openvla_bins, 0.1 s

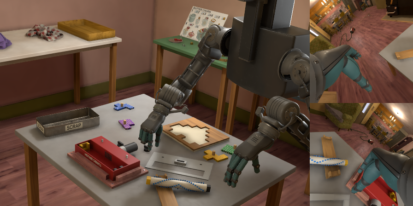R -21 173 1680, -18 94 30, -54 16 -83, 39, tips 15 -9 124, 17 47 124, 6 44 75, -10 40 66. L 260 212 1284, -6 92 39, 84 -16 51, 96, tips 15 12 123, 21 -106 124, 4 -106 125, -13 -107 122. Base. Camera 947, 6 -92 -39

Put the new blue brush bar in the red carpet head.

139 135 118 129 115 123 104 128 128 128 128 128 128 128 128 128 128 128 128 128 128 128 128 128 128 255 128 128 128 128 128 128 128 128 128 128 128 128 128 128 128
